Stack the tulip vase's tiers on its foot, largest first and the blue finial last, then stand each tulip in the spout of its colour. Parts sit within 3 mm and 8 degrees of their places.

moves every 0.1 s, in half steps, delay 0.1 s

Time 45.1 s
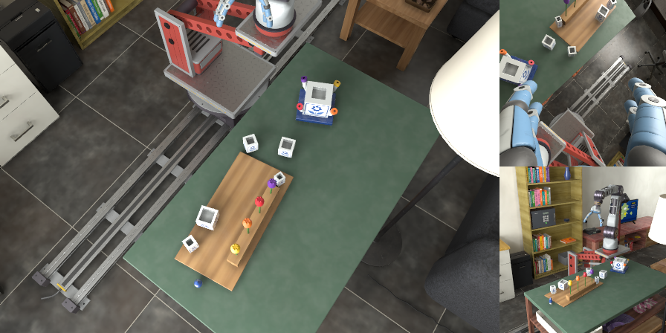C566 R489727471487590457405477481126t518426647i518574647m482574647r482426647e524673588

hold
B500497500
B500490500
B500480500
B500470500
B500461500
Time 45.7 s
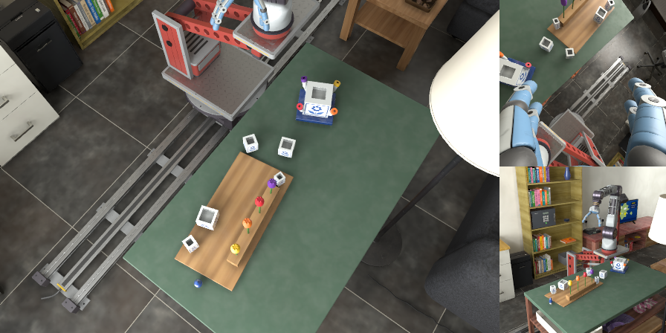C566 R485727467487589457405477481126t518426647i518574647m482574647r482426647e521673585

B500453500
B500446501
B500440501
B500436500
B500433500
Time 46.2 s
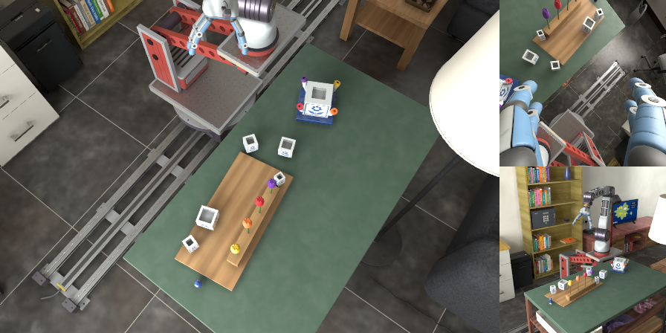C566 R469727444487589457405477481126t518426647i518574647m482574647r482426647e506673563

B500432500
B500432500
B500435501
B500438501
B500443500
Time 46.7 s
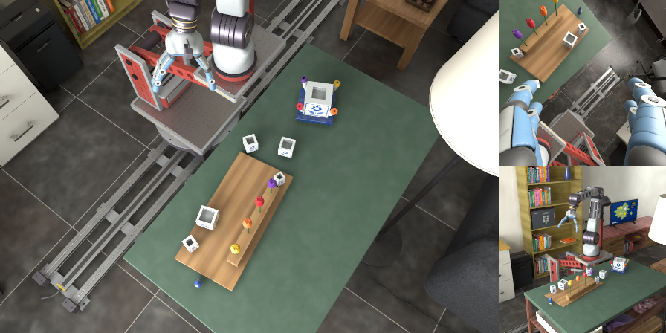C566 R447727414487590457405477481126t518426647i518574647m482574647r482426647e484673534

B499448500
B499456500
B500464500
B501473500
B500483500
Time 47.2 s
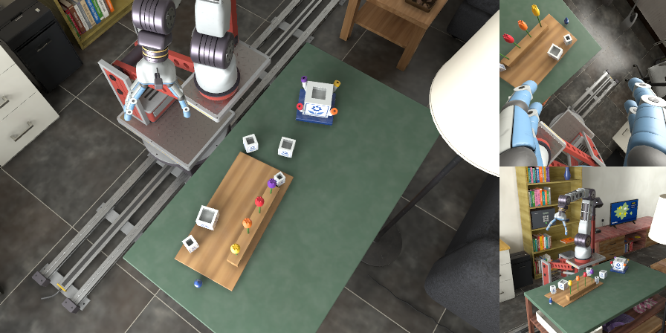C566 R432727393487590457405477481126t518426647i518574647m482574647r482426647e467673510

B499493500
hold
hold
hold
hold
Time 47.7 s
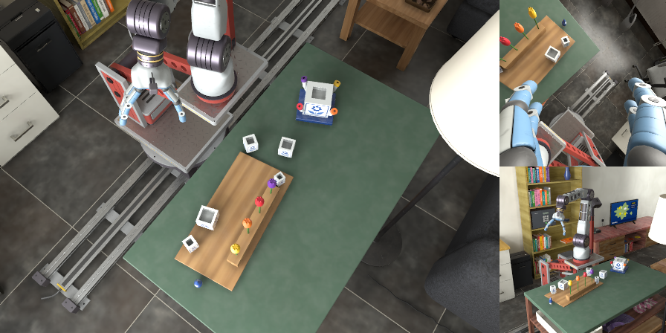C566 R431727392487590457405477481126t518426647i518574647m482574647r482426647e465673509

hold
R507498493501492504500t500503500i500497500m500497500r500503500
R511498483504484507500t500506500i500494500m500494500r500506500
R515498472507472513500t500509500i500491500m500491500r500509500
R518498466508460517500t500510500i500490500m500490500r500510500
R515498462508454521500t500509500i500490500m500490500r500510500
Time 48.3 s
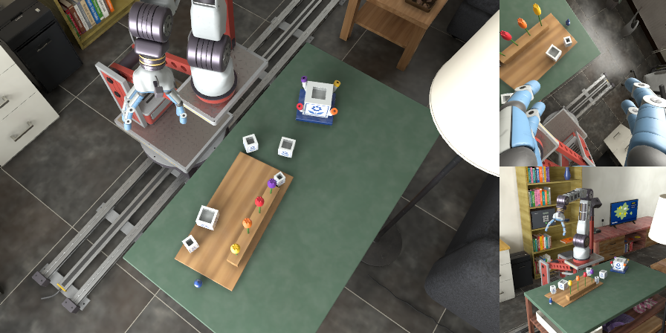C566 R433727388487590458411471465116t518434647i518566647m482566647r482434647e463672504

R511502463508452521500t500507500i500489500m500489500r500511500
R507504464508450521500t500505500i500489500m500489500r500511500
R507504466508450521500t500505500i500489500m500489500r500511500
R508504468509450523500t500506500i500496500m500496500r500504500
R510504469509450523500t500507500i500496500m500496500r500504500
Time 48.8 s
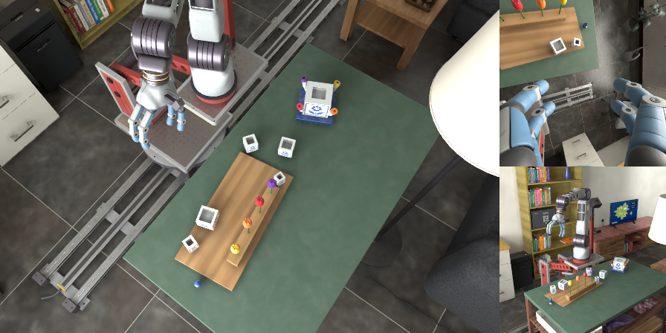C566 R436727379488591459440461431091t518444647i518551647m482551647r482449647e460671497

R514506471508450521500t500508500i500497500m500497500r500503500
R517506472508450521500i500485499m500485499r500514499
R518506476508450521500t500498500i500500499m500500499r500500499
R520506478508450521500t500499500i500501500m500501500r500499500
R522506479508450521500t500502500i500499500m500499500r500502500
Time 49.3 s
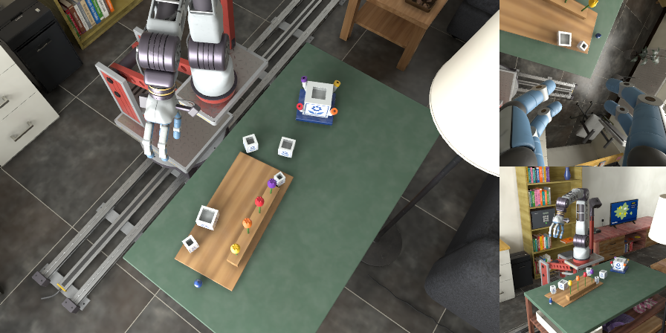C566 R440729371488591461487460409072t518453647i518541646m482541646r482459646e459670489

R525508481508450521500i500502500m500502500r500498500
R525506483506450521500
R525508481506450521500
R525508483508450521500
R527508484508450521500
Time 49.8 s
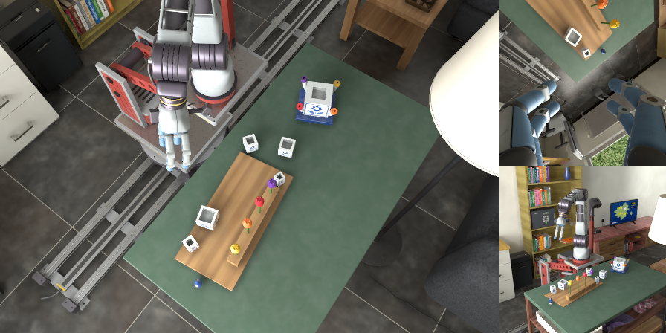C566 R446731366487591462538469413075t518455647i518545646m482545647r482455646e458670484

R529510484508450519500
R529512482508450519500
R529514482508450521500
R529514480508450521500
R526518478506454519500
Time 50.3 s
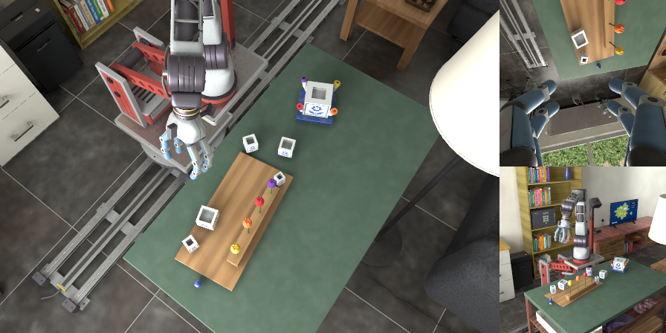C566 R454734361488592463579486440075t518455647i518546646m482546646r482454646e458670478

R523518481505460515500
R517516484504472511500
R511512485503482505500
R507506493500492502500
hold
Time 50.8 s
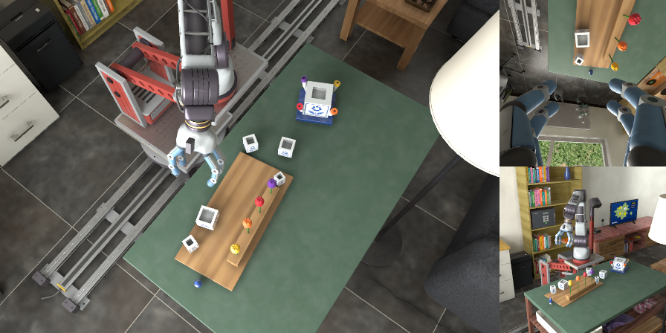C566 R460738357488592463595500468075t518455647i518546646m482546646r482454646e459671473

R500500502500500500500
hold
hold
R500506500
R502514498e504512497
R502522498e506524499
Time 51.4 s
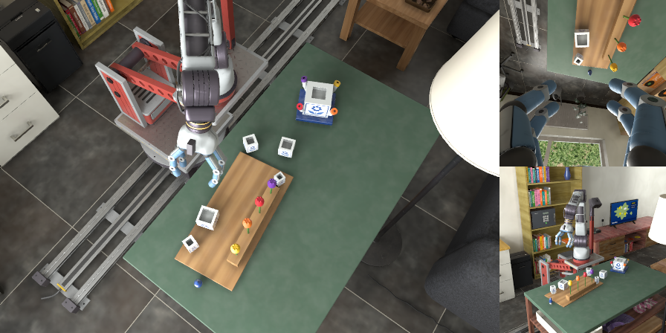C566 R460738356488592463595500469075t518455647i518546646m482546646r482454646e459671473

R502530500e506534501
R500536500e506538501
R500546500e508540498
R498552500e506540499
R500546500e506540499
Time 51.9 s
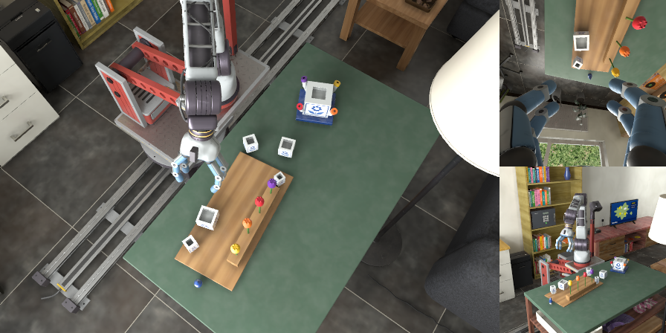C566 R460748356488592463595500469075t518455647i518546646m482546646r482454646e461680472

R500540500e506540501
R500538500e504540501
R500542500e504540501
R498542500e504540501
R498540500e504540501
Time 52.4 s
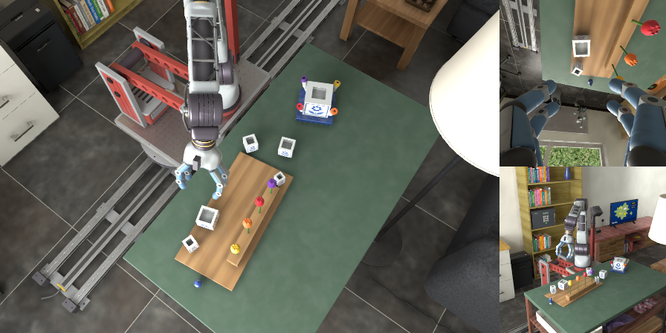C566 R460760356488592463595500469075t518455647i518546646m482546646r482454646e462691472

R500540500e504540499
R500540502e502540500
R500538502e502540502
R500540500e502540500
R500542500e502540500
